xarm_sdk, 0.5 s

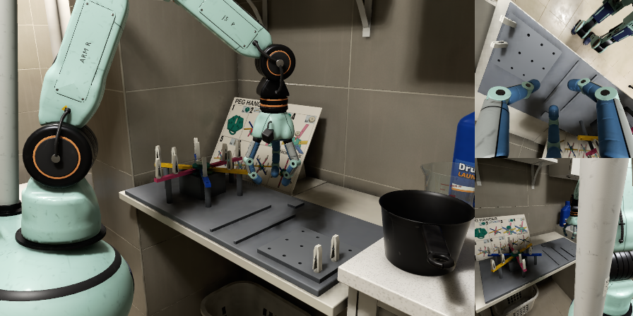R 347 -201 183, 0 2 -100, -9 100 2, 52, tips 0 -34 147, 29 17 146, -29 17 147. Base. Camera -288 -783 479, 65 71 -28, 73 -68 -2
arm.set_servo_cartesian([347.1, -200.8, 183.5, 179.0, 0.0, -174.9])
arm.set_gripper_position(308)
arm.move_thumb(0.0, -33.8, 146.6)
arm.move_index(29.3, 16.7, 146.3)
arm.move_middle(-29.4, 16.6, 146.7)
base.move(0.0, 0.0, 0.0)

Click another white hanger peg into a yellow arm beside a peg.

arm.set_servo_cartesian([367.8, -340.0, 141.5, 179.6, -0.1, -181.5])
arm.set_gripper_position(313)
arm.move_thumb(0.0, -34.0, 146.9)
arm.move_index(29.4, 16.7, 146.2)
arm.move_middle(-30.1, 17.2, 146.7)
